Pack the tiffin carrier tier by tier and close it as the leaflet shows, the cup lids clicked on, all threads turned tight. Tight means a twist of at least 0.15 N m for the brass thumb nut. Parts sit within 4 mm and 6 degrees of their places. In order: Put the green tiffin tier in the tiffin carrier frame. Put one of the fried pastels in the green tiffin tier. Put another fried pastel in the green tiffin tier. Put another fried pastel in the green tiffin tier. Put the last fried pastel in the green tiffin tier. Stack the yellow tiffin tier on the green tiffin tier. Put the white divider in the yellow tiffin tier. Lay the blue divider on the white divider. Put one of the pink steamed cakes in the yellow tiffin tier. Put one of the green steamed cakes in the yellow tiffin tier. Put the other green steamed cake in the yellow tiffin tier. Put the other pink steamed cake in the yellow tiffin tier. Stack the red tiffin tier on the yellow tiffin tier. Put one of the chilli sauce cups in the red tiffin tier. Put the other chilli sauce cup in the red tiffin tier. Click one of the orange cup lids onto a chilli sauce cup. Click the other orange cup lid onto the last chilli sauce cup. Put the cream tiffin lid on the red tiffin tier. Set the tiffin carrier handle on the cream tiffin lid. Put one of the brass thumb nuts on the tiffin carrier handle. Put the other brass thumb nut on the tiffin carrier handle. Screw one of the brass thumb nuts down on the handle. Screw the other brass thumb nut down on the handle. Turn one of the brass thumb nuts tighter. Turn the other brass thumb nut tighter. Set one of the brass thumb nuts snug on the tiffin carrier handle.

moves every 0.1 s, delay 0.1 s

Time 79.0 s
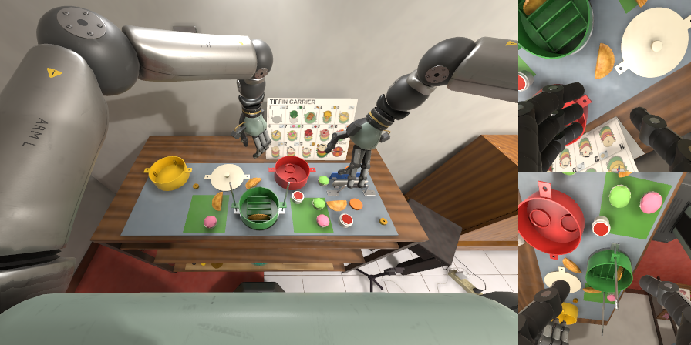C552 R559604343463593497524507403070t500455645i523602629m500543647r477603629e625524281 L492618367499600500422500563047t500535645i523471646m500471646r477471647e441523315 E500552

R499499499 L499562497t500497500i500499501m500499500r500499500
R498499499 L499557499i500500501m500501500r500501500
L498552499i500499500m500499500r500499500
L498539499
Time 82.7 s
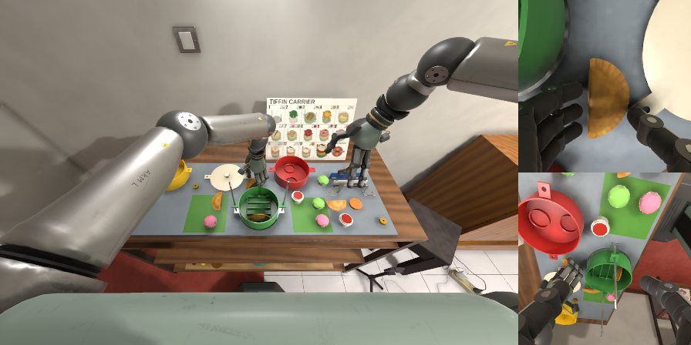C552 R559604344462593497525507403070t500455645i523602629m500543647r477603629e625524281 L492665367492599492430500571044t500532645i523470646m500470646r477470647e458560318 E500552

hold
hold
Lt500497500i500504500m500504500r500504500
Lt500496500i500505500m500505500r500505500
Lt500496500r500505500
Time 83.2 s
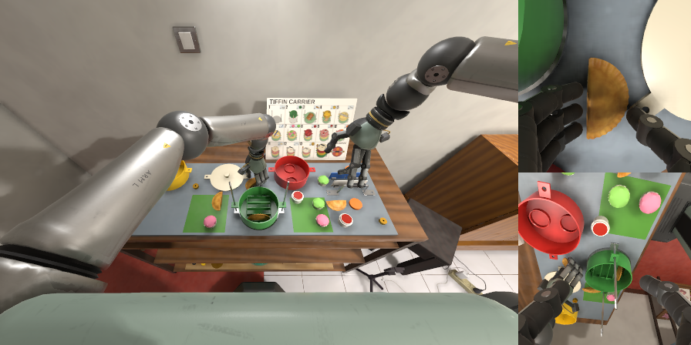C552 R559604344462593497525507403070t500455645i523602629m500543647r477603629e625524281 L492666367492599492430500571043t500531645i523471646m500471646r477471647e458560318 E500552

Lt500496500i500505500m500505500r500505500
Lt500496500i500505500m500505500r500505500
Lt500496500i500505500r500505500
Lt500496500i500505500m500505500r500505500
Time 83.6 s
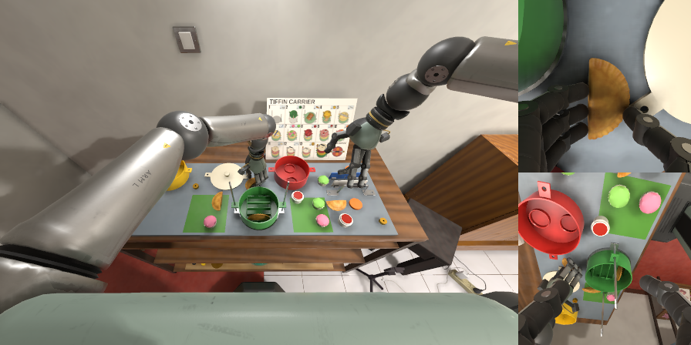C552 R559604344462593497525507403070t500455645i523602629m500543647r477603629e625524281 L492666367492599492430500571033t500527645i523477646m500477646r477477647e458560318 E500552

Lt500496500i500499500m500505500r500505500
Lt500496500i500499500m500505500r500505500
Lt500496500m500505500r500505500
Lt500496500m500499500r500501500
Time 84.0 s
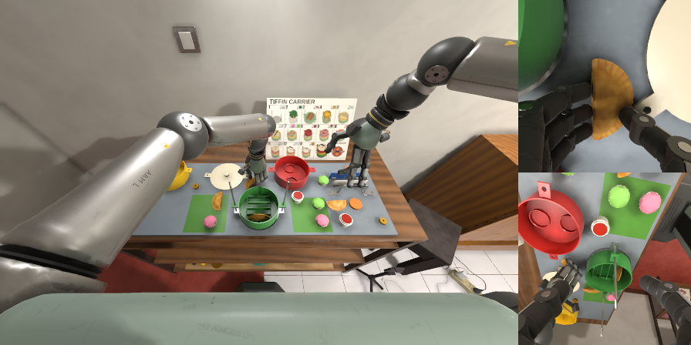C552 R559604344462593497525507403070t500455645i523602629m500543647r477603629e625524281 L492666367492599492430500571024t500523645i523478647m500481647r477482647e458560318 E500552

Lt500496500r500499500
Lt500498500
Lt500497499i500502499m500504499r500504499
hold
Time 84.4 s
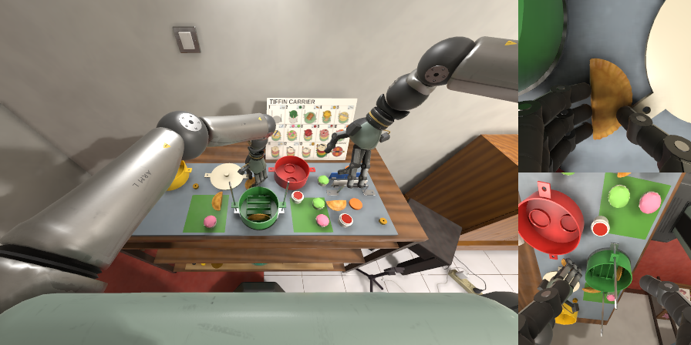C552 R559604344462593497525507403070t500455645i523602629m500543647r477603629e625524281 L492666367492599492430500571023t500521645i523478647m500480647r477482647e458560318 E500552

hold
L499499498500496500500i500501500
L500499499500492500500r500502499
L501500499500489500500r500502499
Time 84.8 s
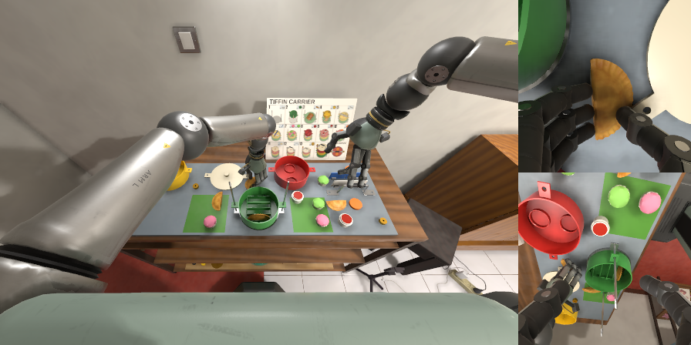C552 R559604344462593497525507403070t500455645i523602629m500543647r477603629e625524281 L492665367492599492427500568020t500521645i523479646m500482647r477484647e458560318 E500552

L501500499500487499500
L501500500500486499500
L500500500500486500500
L501500499500488500500
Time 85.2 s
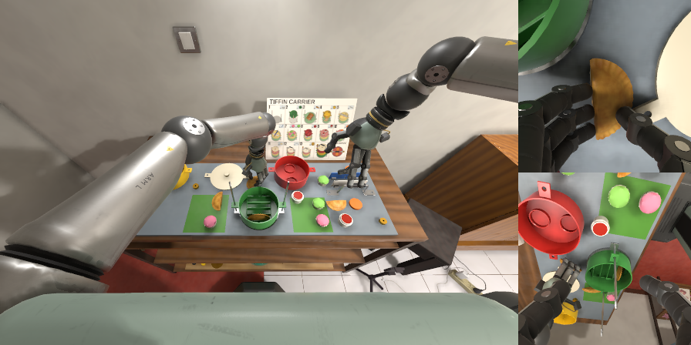C552 R559604344462593497525507403070t500455645i523602629m500543647r477603629e625524282 L493666368494599490415500553020t500520644i523479646m500483646r477485646e460562317 E500552

L500500499500490500500
L500500498
hold
hold
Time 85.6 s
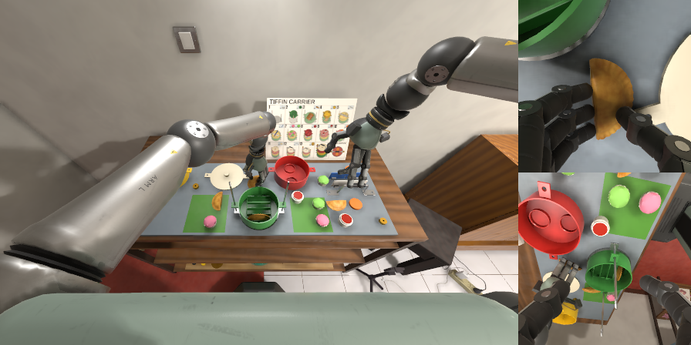C552 R559604344462593497525507403070t500455645i523602629m500543647r477603629e625524281 L493666368495599490410500543020t500521644i523479646m500483646r477485646e461564317 E500552

hold
Lt500499500m500501500
Lt500501500m500500501r500500501
Li500499500m500499500r500499500
Lt500501500
Lt500501500i500498500m500498499r500498499
Lt500502500i500498500m500498500r500498500
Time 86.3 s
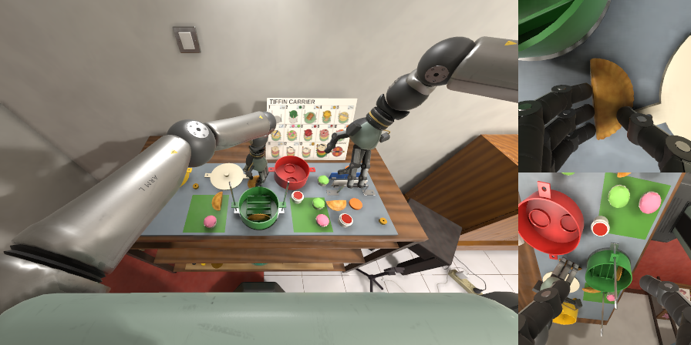C552 R559604344462593497525507403070t500455645i523602629m500543647r477603629e625524282 L493666368495599490410500543022t500521644i523479646m500482647r477485646e461564317 E500552

Lt500506500i500495500m500494500r500494500
Lt500511500i500491500m500490500r500488500
Lt500514500m500490500r500488500
Lt500509500
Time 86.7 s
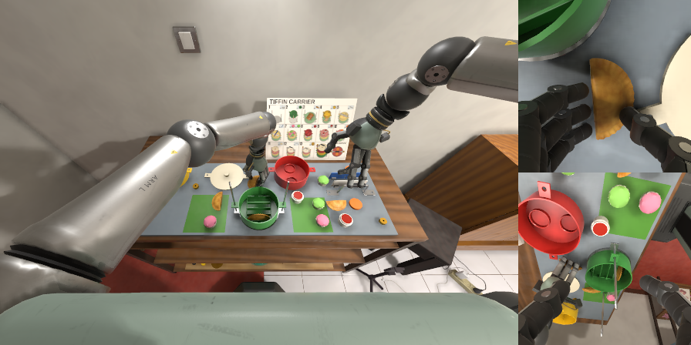C552 R559604344462593497525507403070t500455645i523602629m500543647r477603629e625524281 L494666368495599490410500543031t500526644i523474646m500477646r477479646e461564316 E500552

Lt500503500i500499500
Lt500499500
L498496498
L498491498
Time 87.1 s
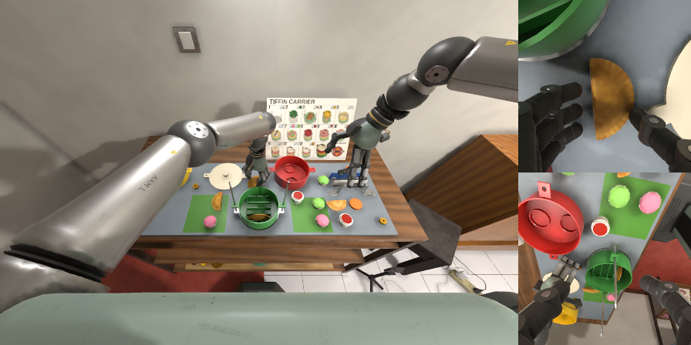C552 R559604344462593497525507403070t500455645i523602629m500543647r477603629e625524281 L493666368495599490410500543046t500533644i523470646m500470647r477471646e461564316 E500552

L498484498
L499479498
L498478498
L498481497
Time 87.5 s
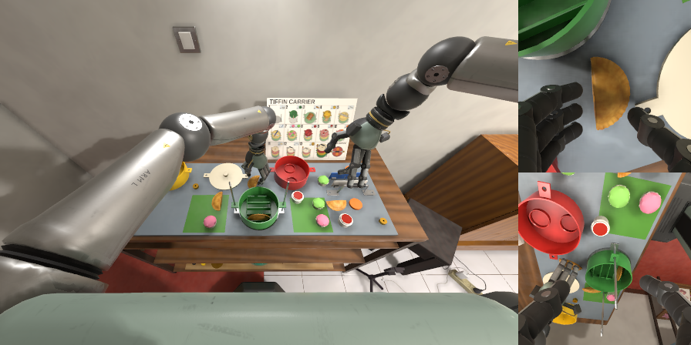C552 R559604344462593497525507403070t500455645i523602629m500543647r477603629e625524281 L493660368495599490410500543045t500532644i523470646m500470647r477470646e459560318 E500552

L498487497
L499494498
L499498498
hold
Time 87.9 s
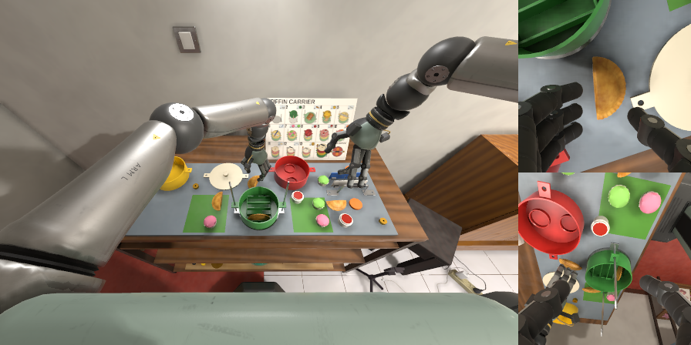C552 R559604344462593497525507403070t500455645i523602629m500543647r477603629e625524281 L493654368495599490410500543045t500532644i523470646m500470647r477470646e457556318 E500552

hold
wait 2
L498499497
hold
hold
